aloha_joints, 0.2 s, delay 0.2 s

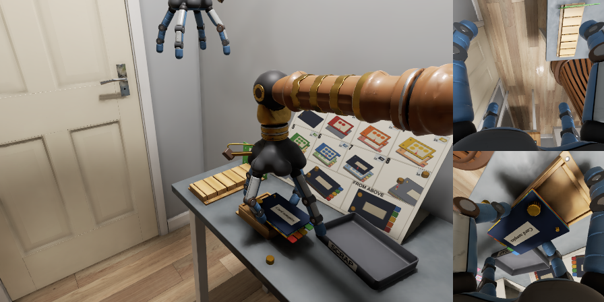R joints 3 65 -98 87 64 -90 88, 546 138 70, 0 -16 -99, 100 -2 1, 85, tips 0 -52 178, 116 0 177, 0 52 178, -121 0 175. L joints 82 88 -82 101 89 -98 150, 589 582 392, -1 0 -100, 64 -77 0, 195, tips 0 110 179, 110 0 179, 0 -110 179, -110 0 179. Torso joints 453. Base. Camera 122 -224 496, 53 72 -45, 80 -60 0
[1.424, 1.532, -1.430, 1.771, 1.559, -1.718, 2.611, 1.00, 0.000, 0.110, 0.179, 0.110, 0.000, 0.179, 0.000, -0.110, 0.179, -0.110, 0.000, 0.179, 0.057, 1.127, -1.714, 1.511, 1.115, -1.571, 1.540, 0.43, 0.000, -0.052, 0.178, 0.116, 0.000, 0.177, 0.000, 0.052, 0.178, -0.121, 0.000, 0.175, 0.453, 0.000, 0.000, 0.000]

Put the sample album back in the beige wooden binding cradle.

[1.424, 1.533, -1.428, 1.773, 1.561, -1.720, 2.614, 1.00, 0.000, 0.110, 0.179, 0.110, 0.000, 0.179, 0.000, -0.110, 0.179, -0.110, 0.000, 0.179, -0.054, 1.134, -1.683, 1.379, 1.132, -1.566, 1.512, 0.36, 0.000, -0.041, 0.176, 0.116, 0.000, 0.177, 0.000, 0.035, 0.174, -0.121, 0.000, 0.175, 0.452, 0.000, 0.000, 0.000]
